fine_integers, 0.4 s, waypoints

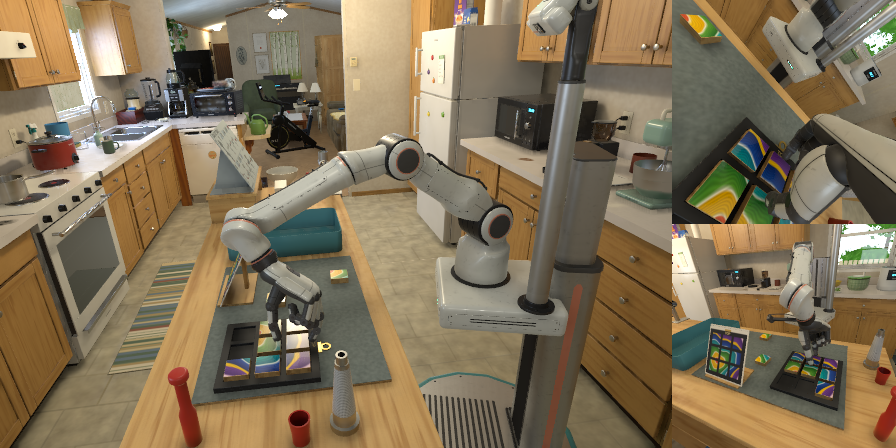R 541 357 56, 7 26 -96, -95 -27 -14, 40, tips 21 24 176, 21 109 178, 9 62 104, -14 58 88, -30 55 80. Base. Camera 264 1161 694, 18 -91 -38, -98 -18 -5
54089,35668,5632,-23156,17267,1423,3960,2095,2445,17624,2113,10916,17771,858,6154,10371,-1390,5800,8765,-3013,5469,7998,0,0,0

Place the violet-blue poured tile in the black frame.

54265,35702,5597,-23105,17206,1319,3989,2093,2449,17623,2116,10915,17771,838,6173,10433,-1384,5693,9254,-3026,5532,8329,-17,2,-1
